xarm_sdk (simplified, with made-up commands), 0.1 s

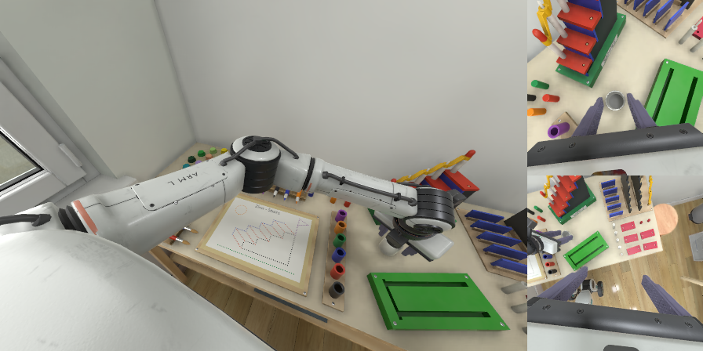R 329 -419 1107, 17 -4 -98, -26 -97 0, 128. L 525 -173 804, 38 -22 -90, -49 -87 0, 56. Base. Head 29 43. Camera 143 40 1278, 64 35 -68, 48 -88 0
right.set_servo_cartesian([328.7, -418.9, 1107.0, -179.9, -10.0, -15.1])
right.set_gripper_position(850)
left.set_servo_cartesian([525.2, -172.5, 803.6, 179.8, -26.1, -29.5])
left.set_gripper_position(371)
base.move(0.0, 0.0, 0.0)
head.move(28.6, 43.2)

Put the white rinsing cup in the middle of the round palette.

right.set_servo_cartesian([328.5, -419.1, 1106.6, -179.9, -10.0, -15.1])
left.set_servo_cartesian([525.2, -172.5, 791.6, 179.8, -26.1, -29.6])
base.move(0.2, 0.1, 0.0)
head.move(28.5, 43.2)
